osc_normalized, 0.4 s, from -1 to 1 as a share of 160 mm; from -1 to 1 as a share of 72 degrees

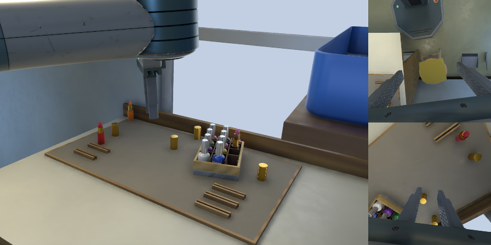R 631 -400 123, 4 -5 -100, 79 61 0, 38. L 355 72 325, 0 0 -100, 0 100 0, 128. Base. Camera -109 -792 419, 87 34 -36, 38 -92 3

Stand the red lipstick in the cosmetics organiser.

[-0.133, 0.562, -0.067, 0.027, 0.018, -0.001, 0.41, 0.000, 0.000, 0.000, 0.000, 0.000, 0.000, -1.00, 0.000, 0.000, 0.000]
